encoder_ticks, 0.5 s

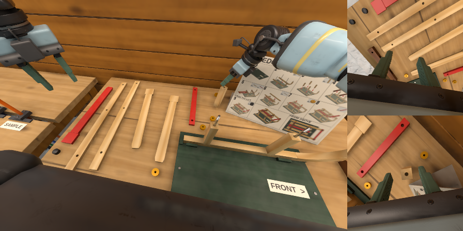R joints 127 21 -105 52 -66 66 150, 712 -154 176, 20 31 -93, 84 -55 0, 55. L joints 156 71 -103 111 -71 106 92, 420 384 310, 0 0 -100, 77 -64 0, 52. Torso joints 379. Base. Head 10 52. Camera 198 13 514, 60 11 -79, 18 -98 0
3492,2287,856,2639,1296,2800,3753,55,3819,2857,874,3316,1240,3248,3092,52,379,0,0,2048,2164,2642

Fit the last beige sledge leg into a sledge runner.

3445,2288,849,2641,1281,2753,3746,55,3819,2857,874,3316,1240,3248,3092,52,379,0,0,2048,2164,2642
